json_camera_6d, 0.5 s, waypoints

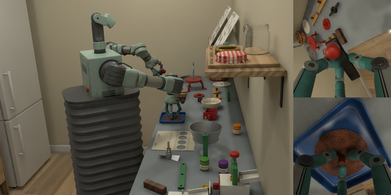R 167 120 2175, 6 95 29, -96 13 -24, 28, tips 0 -22 147, 19 11 147, -19 11 146. L 87 -172 2344, 53 58 62, -11 77 -63, 13, tips 0 22 146, 6 -9 141, -6 -9 141. Base. Camera 800, -6 -95 -30
{"right": {"position": [0.167, 0.120, 2.175], "rotation": [0.265, 0.266, -0.927, -0.962, 0.135, -0.236], "gripper": 0.028, "thumb": [0.000, -0.022, 0.147], "index": [0.019, 0.011, 0.147], "middle": [-0.019, 0.011, 0.146]}, "left": {"position": [0.087, -0.172, 2.344], "rotation": [0.840, -0.266, -0.473, -0.111, 0.769, -0.630], "gripper": 0.013, "thumb": [0.000, 0.022, 0.146], "index": [0.006, -0.009, 0.141], "middle": [-0.006, -0.009, 0.141]}, "base": [0.000, 0.000, 0.000]}

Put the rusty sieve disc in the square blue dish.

{"right": {"position": [0.163, 0.064, 2.156], "rotation": [0.265, 0.266, -0.927, -0.962, 0.135, -0.236], "gripper": 0.028, "thumb": [0.000, -0.022, 0.147], "index": [0.019, 0.012, 0.146], "middle": [-0.019, 0.011, 0.146]}, "left": {"position": [0.086, -0.173, 2.344], "rotation": [0.840, -0.265, -0.473, -0.111, 0.769, -0.629], "gripper": 0.020, "thumb": [0.000, -0.011, 0.125], "index": [-0.019, 0.011, 0.117], "middle": [0.018, 0.011, 0.118]}, "base": [0.000, 0.000, 0.000]}
